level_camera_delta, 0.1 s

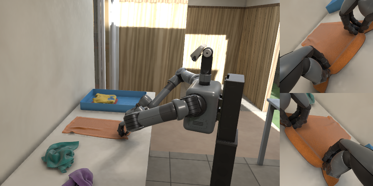R -52 788 1703, -6 100 1, -99 -6 -9, 0, tips 18 44 119, 25 59 124, 6 61 123, -14 59 121. L -78 789 1535, -5 100 1, 90 5 -44, 0, tips 18 -44 119, 25 -61 123, 6 -60 123, -14 -60 121. Base. Camera 1605, 1 30 95, 100 -3 0

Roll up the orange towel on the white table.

R498502501500500500500t501507497i499491496m500496499r500497500 L498502499500500500500t501492497i499510497m500504499r500502500 B500500500
